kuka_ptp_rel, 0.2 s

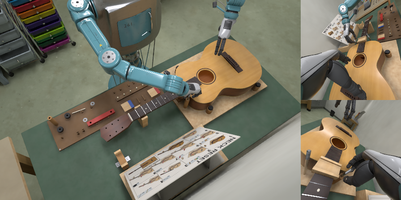R joints 88 5 -81 47 102 -60 -36, 597 35 148, -5 4 -100, 31 95 2, 25, tips 14 27 124, 24 67 126, 6 67 125. L joints 80 76 -63 113 96 -64 -9, 461 303 229, 0 0 -100, -71 71 0, 96, tips 15 12 123, 21 -106 124, 4 -106 125. Torso joints 319. Base. Camera 919 -389 1089, -38 24 -89, 52 85 0

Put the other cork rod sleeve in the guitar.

R: PTP_REL {A1 2.88, A2 4.16, A3 0.18, A4 6.54, A5 0.30, A6 -1.84, A7 4.17}
R: GRIP(26.1)
L: PTP_REL {A1 0.09, A2 0.00, A3 0.05, A4 0.05, A5 0.01, A6 -0.10, A7 0.08}
